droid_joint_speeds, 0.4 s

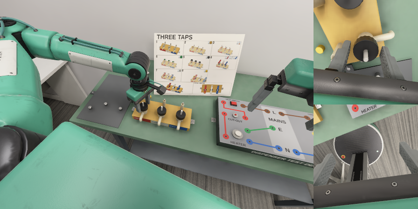R joints 114 45 -84 127 -62 97 -95, 395 -155 288, 0 0 -100, 0 -100 0, 110. L joints 100 59 -108 133 88 -79 -31, 419 240 74, 0 0 -100, -97 24 0, 51. Torso joints 611. Base. Head 25 52. Camera 122 33 541, 55 26 -79, 43 -90 0

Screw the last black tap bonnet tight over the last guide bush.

[0.02, 0.00, 0.01, -0.02, 0.02, 0.01, 0.00, 0.00, 0.01, 0.01, 0.03, 0.00, 0.04, -0.03, 2.18, 0.54, -0.011, 0.000, 0.000, 0.000, 0.00, 0.00]
